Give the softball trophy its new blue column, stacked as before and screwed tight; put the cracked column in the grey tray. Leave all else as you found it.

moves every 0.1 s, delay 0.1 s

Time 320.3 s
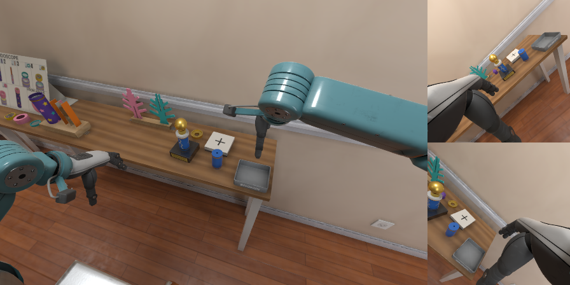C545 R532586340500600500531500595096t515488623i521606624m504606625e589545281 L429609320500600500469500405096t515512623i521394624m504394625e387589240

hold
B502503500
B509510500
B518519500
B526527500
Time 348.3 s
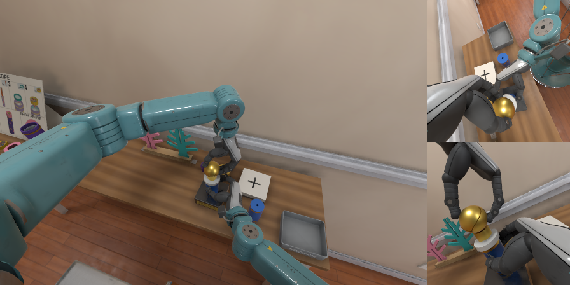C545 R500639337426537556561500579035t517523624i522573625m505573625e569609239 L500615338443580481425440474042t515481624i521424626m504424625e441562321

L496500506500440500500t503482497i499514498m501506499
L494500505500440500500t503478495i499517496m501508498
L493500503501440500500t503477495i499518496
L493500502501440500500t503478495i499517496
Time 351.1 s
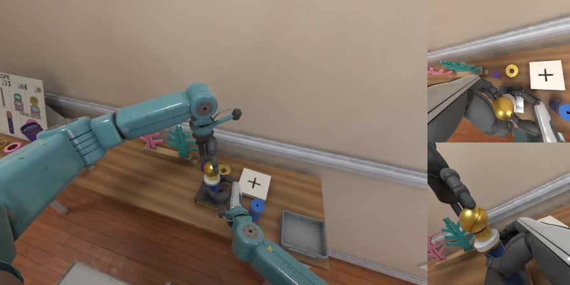C545 R500639337426537556561500579035t516523624i521572625m504572624e569609239 L499615339515580442521440423056t515489624i521417626m504417625e429568317

L507500499500560499500
L506500497500559500500
L505500496500559500500
L504500496500560500500e513491504
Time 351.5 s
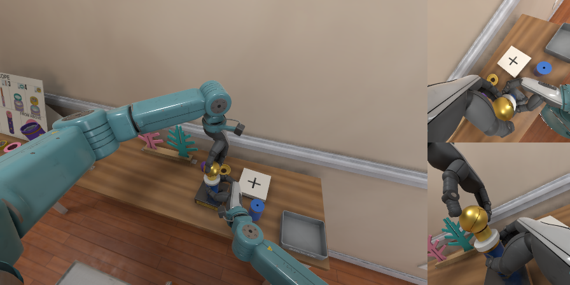C545 R500639337426537556561500579035t517523624i521572625m504572624e569609239 L500615339465580450454439435056t515489624i521417626m504417625e437565320

L503500495500560500500
L502500493500560499500
L501500493500560499500
L499500493500560500500
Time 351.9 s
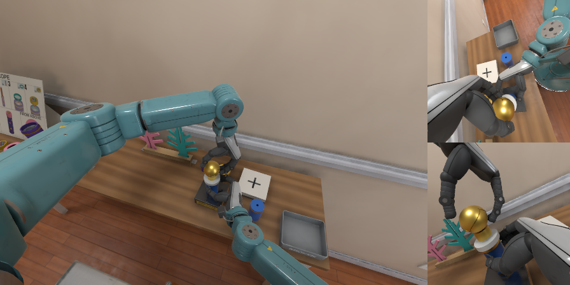C545 R500638337426537556561500579035t517523624i521572625m504572624e569609239 L500615338440580495420440493056t515489624i521417626m504417625e441562321

L498500494500559500500
L496500495500559500500e492494501
L494500496500559500500e489492501
L493500497500559501500e487493501
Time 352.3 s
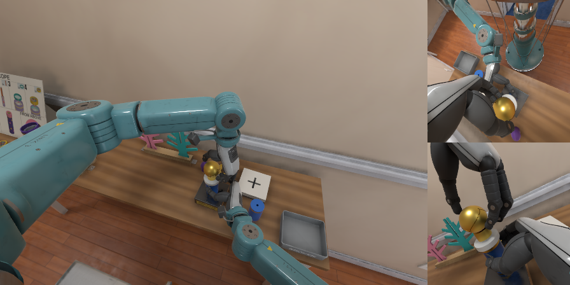C545 R500639337426537556561500579035t516523624i521572625m504572624e569609239 L500615337458580543444440556056t515489624i521417626m504417625e440560321

L493501498500560501500e486493501
L494501500499560500500
L494500502499558500500t500497500i500502500m500502500
L494500502500548500500t500492500i500507500m500508500
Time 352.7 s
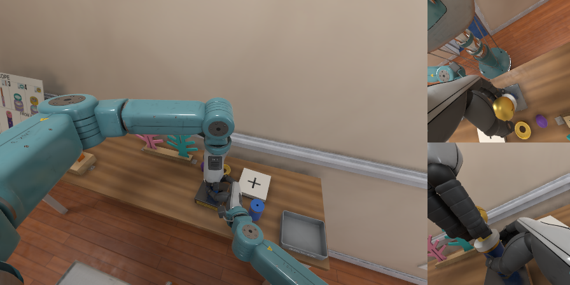C545 R500639337426537556561500579035t516523624i521572625m504572624e569609239 L499615337512580559515440578055t515488624i521418626m504418625e431557321

L496500502500535500500t500488500i500512500m500512500
L500500501500510500500t500496500i500503500m500501500
L502500500500484500500t501487498i500507498m501503498
L505500500500461500500t502473493i499516496m501507497
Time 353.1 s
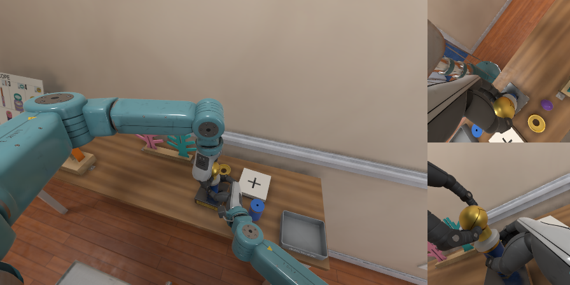C545 R500639337426537557561500579035t516523624i521572625m504572624e569609240 L498615337526580555533440572044t515482624i521423626m504423626e428556321

L506500500500447500500t504465488i499523493m501512496
Rt500535487i499474491m501488496 L507500500500442500500t504467489i499523494m500512497
L507500501500441500500t505465488i499526493m500516496e519504501
L507500503500440500500e517502501
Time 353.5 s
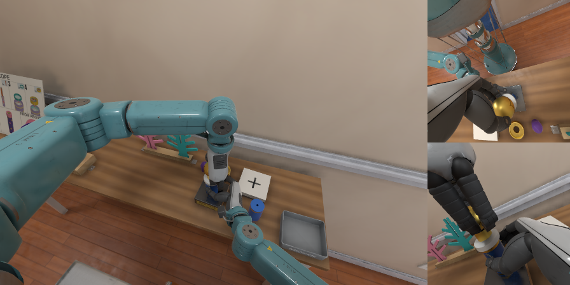C545 R500639337426537556561500579035t516523624i522572625m505572624e569609239 L499615337475580555467439572039t514478624i522425625m503424625e437559321

L506500504500440500500
L504500505500440499500i498524493m501513496
L503500506500441499500t504470491i498520495m501511497
L502500507500441499500t505468490i499521495m501512497
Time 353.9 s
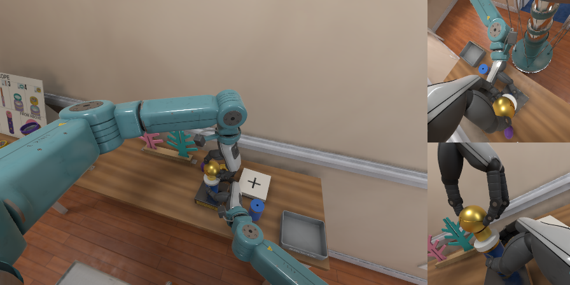C545 R500639337426537556561500579035t516523624i522572625m506572624e569609239 L500615338444580522426440529039t514479624i521425625m503425625e441560321

L501500507500441500500t505470490m501511497
L499500506500440500500t504470491i499520495e494502499
L498500506500440499500t504472491e490502499
L496500505501441499500t504472492i499519495m501510497e486504498
